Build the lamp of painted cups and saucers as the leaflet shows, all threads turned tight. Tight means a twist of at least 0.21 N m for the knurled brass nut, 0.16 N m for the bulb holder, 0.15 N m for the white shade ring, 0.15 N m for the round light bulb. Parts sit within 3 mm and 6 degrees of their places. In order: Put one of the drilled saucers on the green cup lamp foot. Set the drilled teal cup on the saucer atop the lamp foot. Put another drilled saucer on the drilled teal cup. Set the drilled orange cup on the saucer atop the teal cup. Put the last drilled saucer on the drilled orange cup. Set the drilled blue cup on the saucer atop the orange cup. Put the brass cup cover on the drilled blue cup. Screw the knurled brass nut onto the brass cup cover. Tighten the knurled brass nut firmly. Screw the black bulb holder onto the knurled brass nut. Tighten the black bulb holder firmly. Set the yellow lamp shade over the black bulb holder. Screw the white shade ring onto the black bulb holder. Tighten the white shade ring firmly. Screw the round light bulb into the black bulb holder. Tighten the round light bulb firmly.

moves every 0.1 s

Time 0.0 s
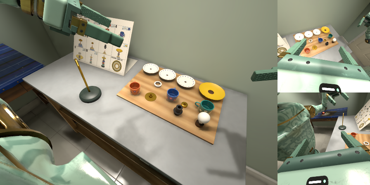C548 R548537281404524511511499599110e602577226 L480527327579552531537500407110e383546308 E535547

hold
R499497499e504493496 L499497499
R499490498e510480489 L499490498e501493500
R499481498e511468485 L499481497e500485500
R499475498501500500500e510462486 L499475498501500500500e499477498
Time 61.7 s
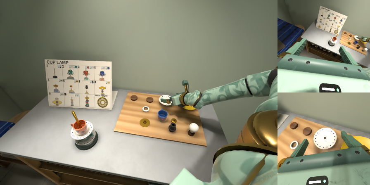C540 R543630393464559572590500545110e600545319 L391530247492552585600500510110e385548146 E461540

R499499500500501500500
R498504503
R496513508
R495520512
R494522512e482513514
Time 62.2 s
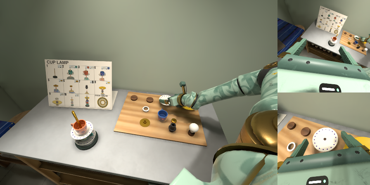C540 R541635397465559573590500544110e594547324 L391530247492552585600500510110e385548145 E461540

R495519510
R498514506
R498507504
R499503501
hold
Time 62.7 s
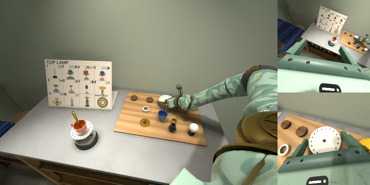C540 R539642400464559572590500544110e589551328 L391530247492552585600500510110e385548145 E461540

hold
R501500500500500500460
R501500500500500500460
R500500500500500500490
R500500500500500500490
R500500500500500500490
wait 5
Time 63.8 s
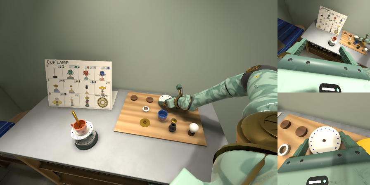C540 R539642400465559573590500544099e589551328 L391530247492552585600500510110e385548146 E461540

R500486499
R497472498
R486466492500499500500
R474467485500498500500
R465472480500498500500
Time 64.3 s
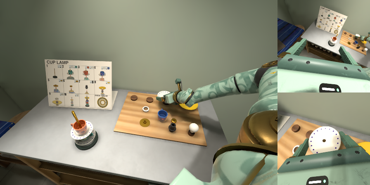C540 R534629396464559572590500545099e595546324 L391530247492552585600500510110e385548146 E461540

R459478477500498500500
R457481475500498500500
R457481475500498500500
R458480475500498501500
R458480475500498501500e482497514
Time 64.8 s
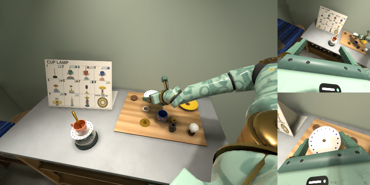C540 R513618384462559571588500547099e591545327 L391530247492552585600500510110e385548145 E461540

R458481475500498500500
R457481476500498500500
R457481475500498500500
R458481475500498500500
R458481475500498500500
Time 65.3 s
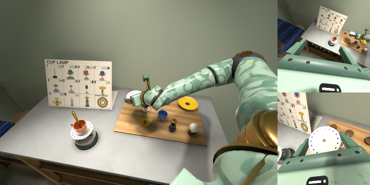C540 R490608370460559570586500550099e576544336 L392530247492552585600500510110e385547145 E461540

R457480475500498500500e460494516
R457480475500498500500e455493514
R458480475e455493512
R458481475500498500500e455493509
R458481475e454492506
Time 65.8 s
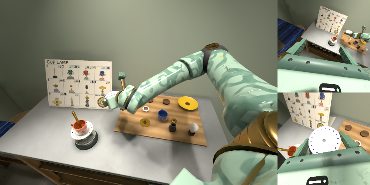C540 R464596355457559568584499554099e552541343 L392530247492552585600500510110e385547145 E461540

R458480475500498500500e453491502
R458481475e453490499
R457483475499498500500
R457486474
R457492474500498501500
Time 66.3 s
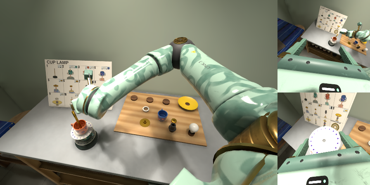C540 R443588342456560567583499556099e525536342 L391531247492552585600500510110e385548146 E461540

R460499475500498501500
R473508483
R487514492
R496510498
hold
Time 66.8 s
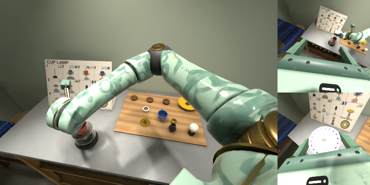C540 R427591333454560566582500557099e511539337 L391531247492552585600500510110e385548145 E461540

R501500500
hold
hold
hold
R499501500
R497502501
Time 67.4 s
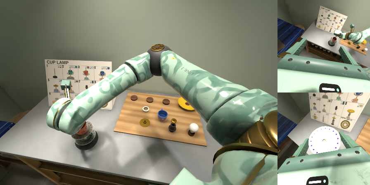C540 R427591333454560566582500557099e511540337 L391531247492552585600500510110e385548146 E461540

R498504501
R500504500
R501504499
R500505499
hold
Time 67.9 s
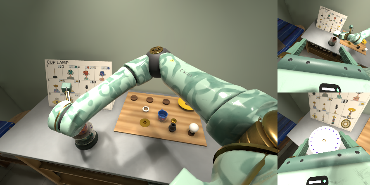C540 R427594333454560566582500557099e510541337 L391531247492552585600500510110e385548146 E461540

hold
hold
R501511500
R501524500
R500532500
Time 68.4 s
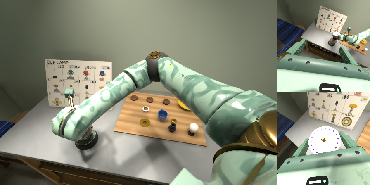C540 R427601333454560566582500557099e510545336 L391531247492552585600500510110e385548146 E461540

R500533500
R500529500
R501523500
R501516500e497505498
R500509500500500499500e497501498
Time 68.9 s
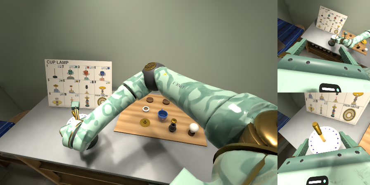C540 R427614333454560566582500557099e509553334 L392530247492552585600500510110e385548145 E461540

R500503500
hold
hold
hold
R500501500500500500511
hold
